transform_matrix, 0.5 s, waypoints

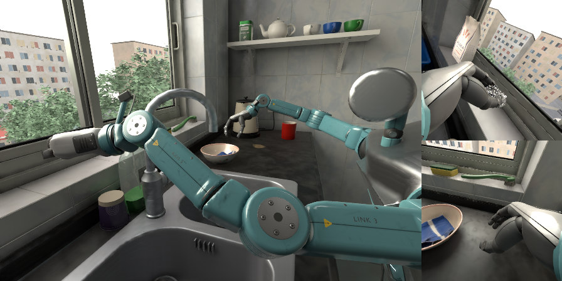R 729 -353 80, 8 54 -84, 99 -14 0, 45, tips 15 17 124, 21 77 126, 4 77 125. L 929 331 207, 88 -36 -30, -38 -93 0, 17, tips 15 -25 125, 21 -57 125, 4 -58 126. Camera 439 638 349, 37 -89 -28, -93 -38 -2
right matrix: 0.119 0.990 0.080 0.729 0.829 -0.144 0.540 -0.353 0.546 0.002 -0.838 0.080; gripper: 0.045; thumb: 0.015 0.017 0.124; index: 0.021 0.077 0.126; middle: 0.004 0.077 0.125
left matrix: 0.281 -0.380 0.881 0.929 -0.116 -0.925 -0.362 0.331 0.953 -0.001 -0.304 0.207; gripper: 0.017; thumb: 0.015 -0.025 0.125; index: 0.021 -0.057 0.125; middle: 0.004 -0.058 0.126

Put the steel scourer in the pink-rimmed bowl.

right matrix: 0.119 0.990 0.081 0.729 0.829 -0.144 0.540 -0.353 0.546 0.003 -0.838 0.081; gripper: 0.046; thumb: 0.015 0.016 0.124; index: 0.021 0.078 0.125
left matrix: 0.354 -0.757 0.550 0.854 -0.527 -0.647 -0.551 0.196 0.773 -0.095 -0.628 0.315; gripper: 0.001; thumb: 0.015 -0.029 0.124; index: 0.021 -0.056 0.125; middle: 0.004 -0.057 0.124
